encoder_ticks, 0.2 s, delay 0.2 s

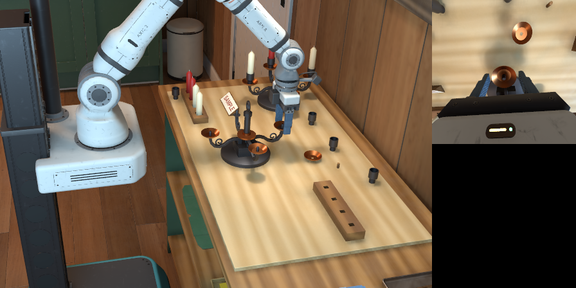R joints 5 33 104 0 43 -5, 585 -49 108, 0 0 -100, 0 -100 0, 64. Torso joints 489. Base. Camera -6 -1535 998, 22 83 -52, 97 -24 3
2110,2419,3233,2051,2542,1987,64,489,0,0,2048

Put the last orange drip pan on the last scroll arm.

2111,2405,3224,2051,2565,1980,70,489,0,0,2048
